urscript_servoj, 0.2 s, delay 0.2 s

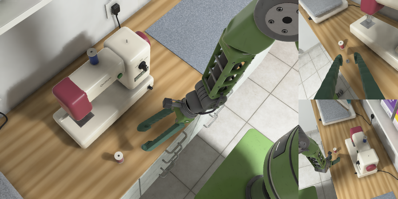R joints -18 52 125 138 35 3, 568 287 91, 33 51 -80, 84 -54 0, 52. Torso joints 179. Camera 347 529 1055, 29 -34 -90, -73 -68 1
servoj([-0.3058, 0.9136, 2.1783, 2.4052, 0.6120, 0.0570])
rq_move(161)
set_torso([0.179])

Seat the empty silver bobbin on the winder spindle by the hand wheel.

servoj([-0.3172, 0.9729, 2.1704, 2.4632, 0.6499, -0.0004])
